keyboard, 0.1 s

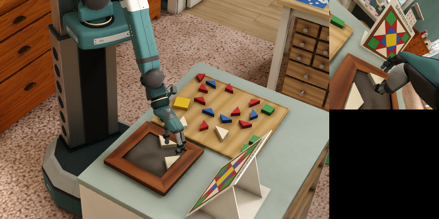R 73 1272 1310, 0 98 -18, 55 -15 -82, 50, tips 15 14 125, 24 80 126, 7 79 126. Base. Camera 1352, 2 65 76, 100 -4 0

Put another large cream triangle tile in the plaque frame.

> d6 w26 q4 j2 x7 thumb 0 1 0 index 0 -3 0 middle 0 -2 0
